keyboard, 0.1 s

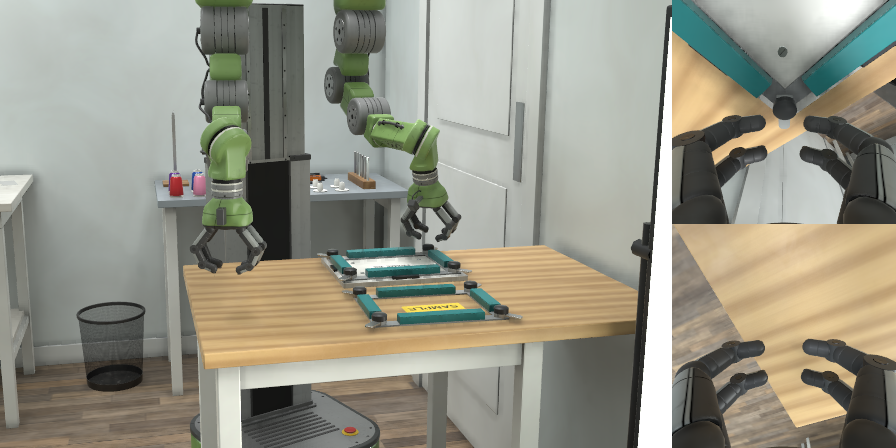R -208 435 1626, 0 100 0, 99 0 -15, 37, tips 18 -26 130, 18 26 131, -18 26 131, -18 -26 130. L 232 459 2037, 15 96 23, -85 0 53, 37, tips 19 26 131, 18 -26 131, -18 -26 130, -18 25 130. Base. Camera 509, 0 20 98, 100 0 0

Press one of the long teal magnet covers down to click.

L> x1
